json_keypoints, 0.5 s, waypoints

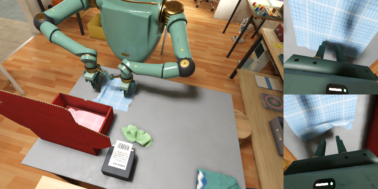R 411 -79 62, 1 0 -100, 99 13 1, 33. L 372 107 26, 1 0 -100, -99 -12 -1, 32. Base. Camera 920 361 784, -59 -17 -79, -35 93 6
{"right": {"points": [410.7, -79.2, 182.0, 385.2, -82.5, 61.8, 437.6, -75.8, 62.1]}, "left": {"points": [371.3, 107.6, 145.7, 346.6, 104.1, 25.4, 398.2, 110.3, 25.9]}, "base": [0.0, 0.0, 0.000]}

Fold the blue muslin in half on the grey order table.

{"right": {"points": [382.1, -66.3, 151.8, 356.4, -69.8, 31.7, 408.9, -63.2, 31.9]}, "left": {"points": [370.8, 108.3, 130.9, 346.2, 104.8, 10.7, 397.9, 110.9, 11.2]}}
